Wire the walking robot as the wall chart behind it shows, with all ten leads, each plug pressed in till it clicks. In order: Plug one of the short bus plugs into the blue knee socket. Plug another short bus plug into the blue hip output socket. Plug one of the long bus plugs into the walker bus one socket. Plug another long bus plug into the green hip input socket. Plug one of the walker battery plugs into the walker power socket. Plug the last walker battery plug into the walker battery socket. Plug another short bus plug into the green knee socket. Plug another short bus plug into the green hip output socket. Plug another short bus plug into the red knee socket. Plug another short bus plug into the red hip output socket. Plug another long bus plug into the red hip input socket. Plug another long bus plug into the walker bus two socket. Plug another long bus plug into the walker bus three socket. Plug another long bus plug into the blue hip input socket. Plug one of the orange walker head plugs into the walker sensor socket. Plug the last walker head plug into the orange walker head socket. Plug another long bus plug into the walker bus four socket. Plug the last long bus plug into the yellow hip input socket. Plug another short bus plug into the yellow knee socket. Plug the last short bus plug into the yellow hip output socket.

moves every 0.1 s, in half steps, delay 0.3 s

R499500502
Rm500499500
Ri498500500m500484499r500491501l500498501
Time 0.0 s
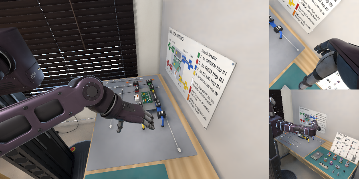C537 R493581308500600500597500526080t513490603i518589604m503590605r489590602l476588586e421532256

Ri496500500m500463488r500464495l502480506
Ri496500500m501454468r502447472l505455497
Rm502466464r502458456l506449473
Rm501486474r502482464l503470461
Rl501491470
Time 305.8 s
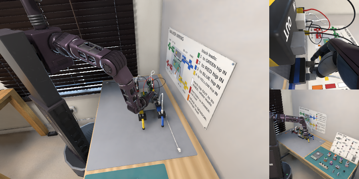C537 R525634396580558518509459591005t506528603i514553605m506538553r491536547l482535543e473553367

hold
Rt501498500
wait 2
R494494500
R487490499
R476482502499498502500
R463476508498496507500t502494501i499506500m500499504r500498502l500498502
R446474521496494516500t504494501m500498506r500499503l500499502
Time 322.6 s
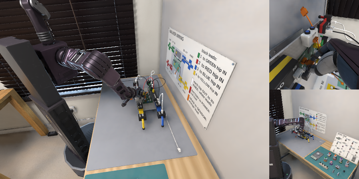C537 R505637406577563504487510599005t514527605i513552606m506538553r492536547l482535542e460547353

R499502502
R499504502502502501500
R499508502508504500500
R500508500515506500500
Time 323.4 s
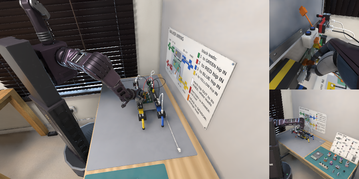C537 R505638406577563507491500600004t513527605i513552606m506538553r492536547l482535542e460549353

Rt505520493i503480492
Rt505522492i503479491
Ri503478491
Rt505521492i500478490
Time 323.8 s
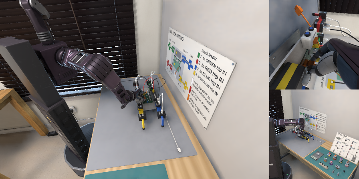C537 R505639406577564509493495600004t512528604i513551606m506538553r492536547l482535542e461550353

Rt506520492i500477490
hold
hold
Rt507521492i503478491
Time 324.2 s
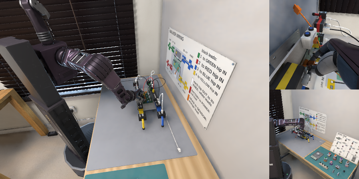C537 R505639406577563509493495600003t511528604i514552606m506538553r492536547l482535542e461550353

R502506501504502501500
R502508501515506500500
R501510502521510503500
R501512502526512503500
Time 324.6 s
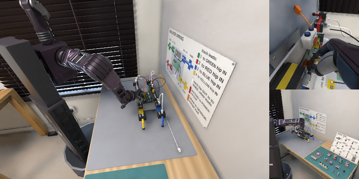C537 R505639406577564509493495600004t512528605i513551606m506538553r492536547l482535542e461550353

R501514502524510504500
R502514501519508503500t510521491i504479491
R501514504511506501500
R501510504504502501500
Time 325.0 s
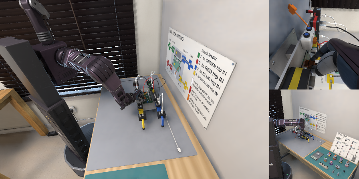C537 R505640405577562514500478598003t510528604i513551606m506538553r492536547l482535542e463554354

hold
hold
hold
R501502504t512520492e494502493
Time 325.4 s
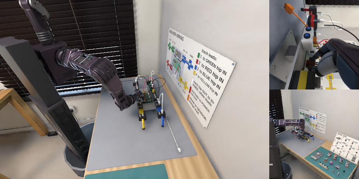C537 R505640406577562516502473596003t510529604i513552606m506538553r492536547l482535542e464555355

R501496504t510516495i503483494
Rt503505499i501494499
Rt499499500i500501500
Rt499498500i499503500
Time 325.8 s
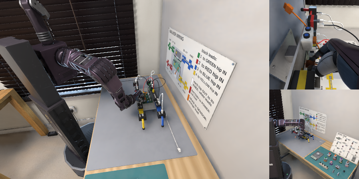C537 R505640406577562516502473596003t511528604i513552606m506538553r492536547l482535542e463555354

Rt500496499i499505499
Rt502495500i499505499m500499504r500499504l500499501
R501498502t503495500i500503499r500499503l500499504
Rt503496501m500500505r500498506
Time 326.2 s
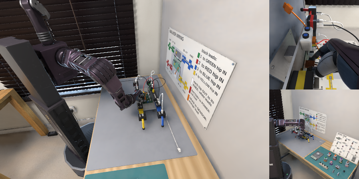C537 R505640406577562516502473596008t509525604i513555606m506538553r492536547l482535542e463555354

Rt503496500i500499500m499500505r500500503l501499505
Rt502497501m500500502r499500503
Rm500500502r500500502l500500503
Rm500500502
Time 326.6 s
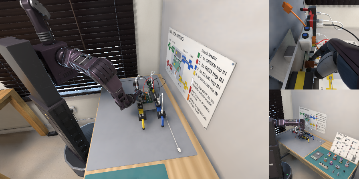C537 R505640406577562516503473596013t512522604i513558605m506537558r492534552l482534546e463555354

Rr500500501l500500501
Rm500500502r500500501
R496498499
R493494498r500499501
R485488498500500500500
R474480497499498502500t499499499
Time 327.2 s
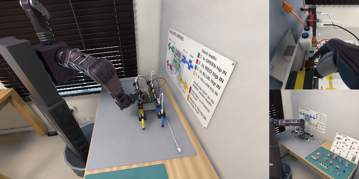C537 R505639406577562515503473596014t513520605i512557605m506536561r492534555l482533550e462555354

R465472499498496507500t499501499
R457468503495492514500t499502500
R451470509493486520500
R448474516490482525500
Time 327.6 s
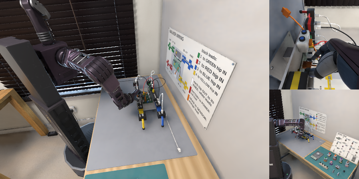C537 R500636405575564515503474597014t513520604i512557605m506536562r492534556l482533550e459551351

R447482525491482527500
R448488530491484527500
R454494529492486523500
R466496521494490516500
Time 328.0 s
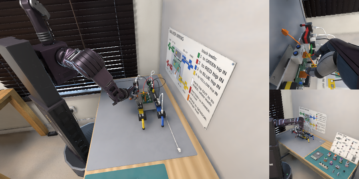C537 R491631407564575518497479598012t513521605i512557605m506536562r492534556l482533550e454544349

R479500514496494509500
hold
hold
hold
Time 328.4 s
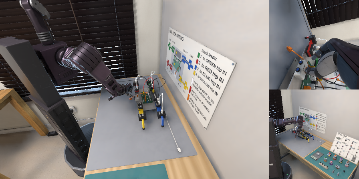C537 R482631411551584519491484598012t513522605i512557605m506536562r492534556l482533550e453538350

R499494502
R499482502e498486499
R499466502e498470499
R499452502e498456499
R499446502e496450499
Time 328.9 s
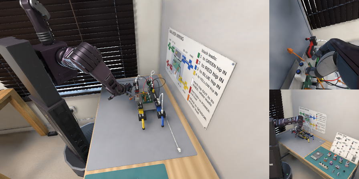C537 R482630412550584519491484598012t513522605i512557605m506536562r492534556l482533550e453538350

R499448502e498452499
R499454502e502456499
R501454502e502454501
R501458504e505458503
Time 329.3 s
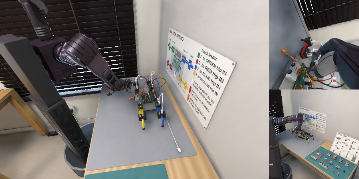C537 R482620411550584519491484598012t513522605i512557605m506536562r492534556l482533550e451528349

R499470504e509470504
hold
hold
hold
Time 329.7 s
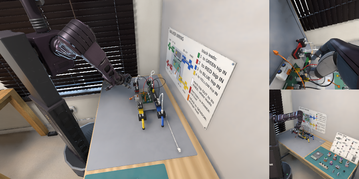C537 R482611411550584519491484598012t513522605i512557605m506536562r492534556l482533550e452519349

hold
hold
hold
B497496500
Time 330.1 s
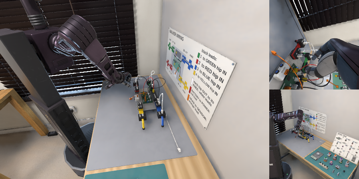C537 R482611412550584519491484598012t513522605i512557605m506536562r492534556l482533550e453519349

B489486500
B479474501
B470463501
B465456500
B462452500
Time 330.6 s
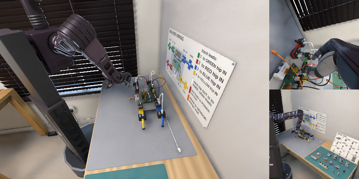C537 R482610410550584518491484598012t513522605i512557605m506536562r492534556l482533550e453519347

B463454501
B468460501
B475468501
B484479500
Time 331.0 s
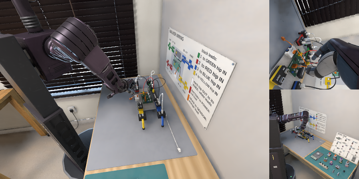C537 R490611385550584519491484598012t513522605i512557605m506536562r492534556l482533550e462519320

B493491500
hold
hold
hold
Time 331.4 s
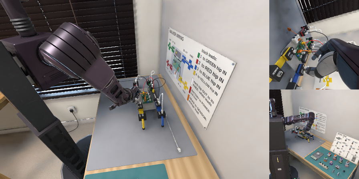C537 R495611371550584519491483598012t513522605i512557605m506536562r492534556l482533550e465519310

hold
hold
hold
hold
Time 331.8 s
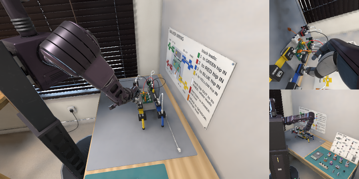C537 R494610372550584519491484598012t513522605i512557605m506536562r492534556l482533550e466519309

hold
hold
R499500504t500501500
R494502510499496502500t500504499i501497500
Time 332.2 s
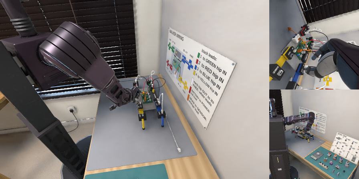C537 R495611371550584519491484598012t513522605i512557605m506536562r492534556l482533550e466519309

R487504520498490507500t501511497i502491498m500500499r500500498l500500499
R477510537497484513500t500504499i500497499m499500500r500500499l501500500
R468514552497476519500t499497501i499502501m500500501r500500501
R461520562494472522500m500500501r500500501l500500501
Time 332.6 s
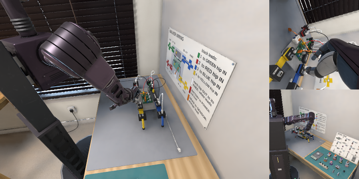C537 R494611373548586520488484598006t513526604i513553605m506536562r492534555l482533550e466519310

R458526567490470523500t500496501
R456534574487472522500
R456542576487474520500
R466540567490484515500e539570529
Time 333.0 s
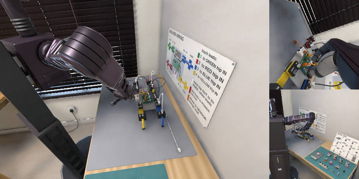C537 R487614382534591523475485596009t512524605i513555606m505536562r492534555l482533550e471522313

R474536557490492511500
R480530549493496504500
R483530546492498502500
R488536555494504502500
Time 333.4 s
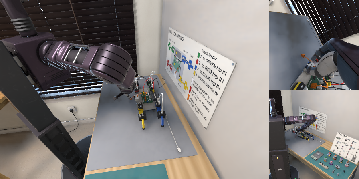C537 R479623397517597519462489592010t513523605i513556606m505536562r492534555l482533550e482537321

R492542562496508501500
R498544569498514499500
R503546572501520498500
R506546575505526497500
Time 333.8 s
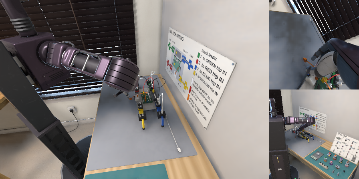C537 R477629406516598515463492592010t513523605i513556606m505536562r492534555l482533550e486545326

R506546561507524496500
R507544542506518498500
R506536521
R502524508
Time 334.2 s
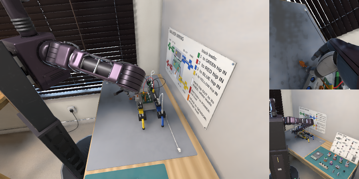C537 R478640421520597514478491597010t513523605i513556606m505536562r492534555l482533550e491559342

R501512502499502498500
R498502501
hold
hold
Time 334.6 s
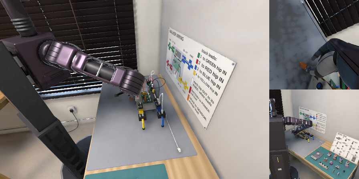C537 R479646424521597514481490598010t513523605i513556606m505536562r492534555l482533550e491564345

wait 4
R498500499
hold
hold
hold
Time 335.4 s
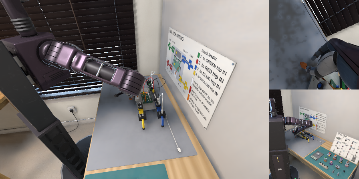C537 R479646424521597514482490598010t513523605i513556606m505536562r492534555l482533550e491565345

R501508502
R503518503501498502500
R503526503
R503528503
R501524504
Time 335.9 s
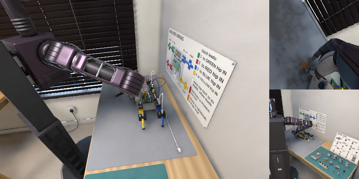C537 R479647424521597514482490598010t513523605i513556606m505536562r492534555l482533550e491565345

R501516504e500508508
R501510502e502502506
R498504501
hold
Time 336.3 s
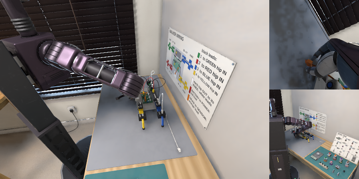C537 R480652425520597514481490598010t513523605i513556606m505536562r492534555l482533550e490569347

R498498501
hold
Rt500506500i501494500
hold
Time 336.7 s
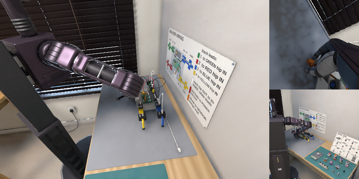C537 R480653425520597514481490598010t513523605i513556606m505536562r492534555l482533550e490569348

Rt500506500i501493500
Rt500505500i501493500
Rt500505500i501493500
Rt500504499i500495498
Rt501509496i501490495m500500498r500500498l500500498
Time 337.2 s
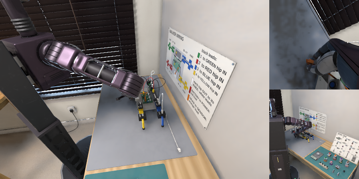C537 R480653425520597514481490598001t513529605i514549607m505536562r492534555l482533550e490569348

Rt502516493i502487493m500500497l501500498
Rt502517493i503486493r500500497l501500498
Rt502517494i503485494m500500497l501500498
Rt502515495r500500498
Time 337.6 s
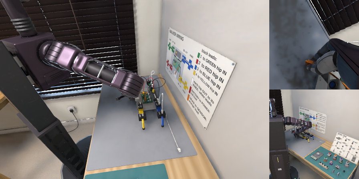C537 R480653425520597514481490598000t513529605i513546606m505536561r492534554l482533549e490569348

Ri500484493m500500497r500500498l500500498
Ri499483493r500500498l500500498
hold
Rt506515495i503484494m500500498r500500498l500501498
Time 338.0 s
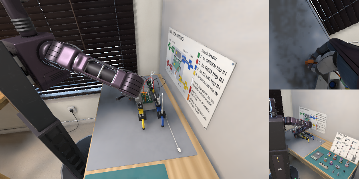C537 R480653425520597514481490598000t511532604i516547606m505536557r492533551l483533547e490569348

hold
Rt505514495i503486494m500500498r500501498l500501498
Rt503513496i502487495m500501498
Rl500501499
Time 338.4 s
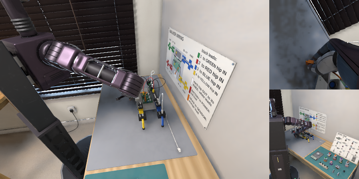C537 R480653425520597514481490598000t513530604i514547606m505536555r492533549l482534544e490569348

Rt502512496i500488495r499501499
hold
Rt503512496r500501499
Ri502488496r500501499
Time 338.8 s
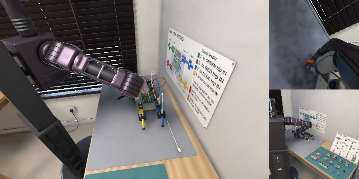C537 R480653425520597514481490598000t513530605i515547606m505537553r492534548l482535543e490569348

R498494501
R498478499501496498500
R497464497503488495500
R496458493504478491500
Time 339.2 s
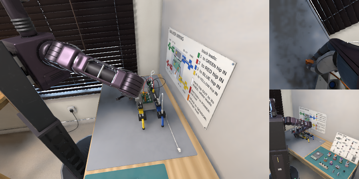C537 R480653425520597514481490598000t514530605i514547606m505537553r492536547l482535543e490569347

R494458493505470488500
R494464491507466488500t501511496r500501500
R495468491509464487500
R495472489508464485500
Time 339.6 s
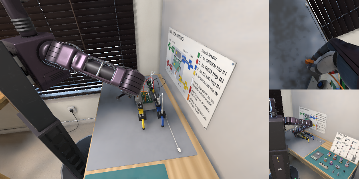C537 R479645424524595520468489594000t514530605i514547606m505537553r492536547l482535543e491563345

R495474489508464485500
R495476489508464485500
R497476490511466487500
R499474490511466487500
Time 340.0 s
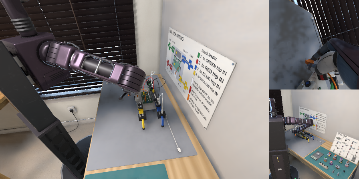C537 R479640422526592530447488584000t514530605i514547606m505537553r492536547l482535543e491558342

R501472489513466486500
R505470488514466484500
R509472487515466486500
R516472490515466488500
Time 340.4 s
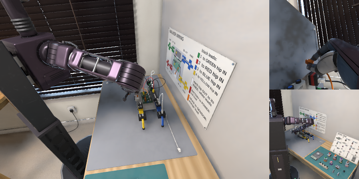C537 R479633420526585545425488565000t514530605i514547606m505537553r492536547l482535543e491553338

R522476490515466488500
R526484489516466490500
R528492488516466491500
R528496488514466492500
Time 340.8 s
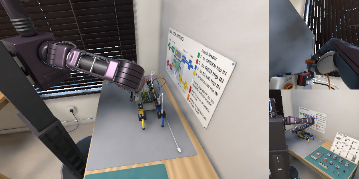C537 R482628418521577560411490544000t514530605i514547606m505537553r492536547l482535543e490550334

R528500488512466491500
R528504488512466491500
R528508488512466491500
R524514489510468491500
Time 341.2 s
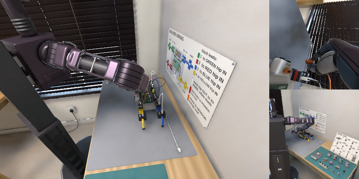C537 R487627415510569571402493520000t514530605i514547606m505537553r492536547l482535543e490551336

R521518492507472494500
R514524496505480495500
R506524498
R502514499501496498500
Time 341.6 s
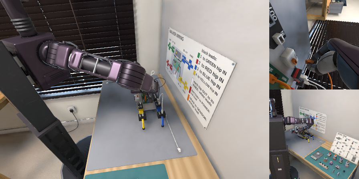C537 R492629413496563577400497498000t514530604i514547606m505537553r492536547l482535543e492555341

hold
hold
hold
hold
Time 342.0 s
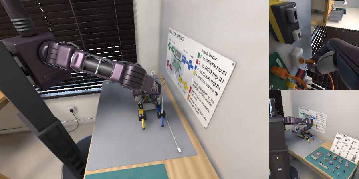C537 R493632413493562578400499492000t514530604i514547606m505537553r492536547l482535543e492557343

hold
R498498501e501502496
Re500506494
Re499510488
Re497512488
Re496516486
